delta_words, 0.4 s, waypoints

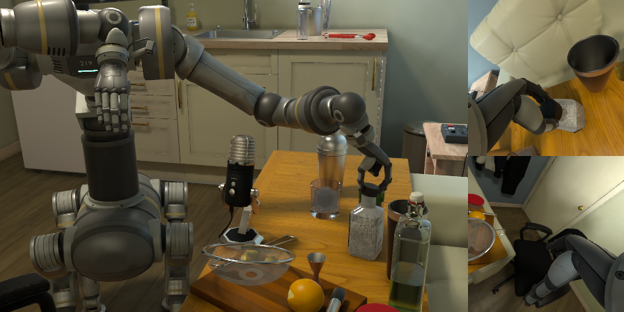R -229 270 964, 0 100 0, 14 0 -99, 81, tips 13 -10 103, 18 89 104, 3 90 105, -11 90 102, -24 88 86. L 309 481 1081, -21 98 -3, -97 -21 -13, 31, tips 13 -17 104, 20 -61 105, 5 -60 105, -9 -36 47, -18 -35 43. Camera 1253, -1 34 94, 100 3 0

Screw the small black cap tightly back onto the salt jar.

R right 0 L left 5 down 3 tipaway 1 tipright 6 close 14t504468488i498517495m500515494r500500500l500500500
